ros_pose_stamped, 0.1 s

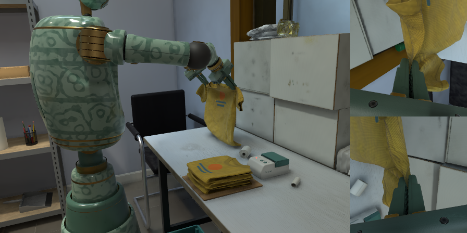R 650 -68 1046, 66 1 -76, 74 17 65, 2. L 647 191 1039, 65 -1 -76, -70 38 -60, 3. Base. Camera -53 -1160 1228, 34 91 -24, 93 -37 -6
right_pose: {position: {x: 0.6502, y: -0.0681, z: 1.0460}, orientation: {x: 0.603, y: 0.717, z: 0.228, w: 0.265}}
right_gripper: {position: 0.0025}
left_pose: {position: {x: 0.6472, y: 0.1906, z: 1.0388}, orientation: {x: -0.521, y: 0.780, z: -0.196, w: 0.286}}
left_gripper: {position: 0.0026}
base: {forward: 0.0000, left: 0.0000, turn_left: 0.000}

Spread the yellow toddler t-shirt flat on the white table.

right_pose: {position: {x: 0.6205, y: -0.0676, z: 1.0158}, orientation: {x: 0.603, y: 0.716, z: 0.230, w: 0.268}}
right_gripper: {position: 0.0000}
left_pose: {position: {x: 0.6172, y: 0.1905, z: 1.0099}, orientation: {x: -0.520, y: 0.780, z: -0.197, w: 0.288}}
left_gripper: {position: 0.0003}
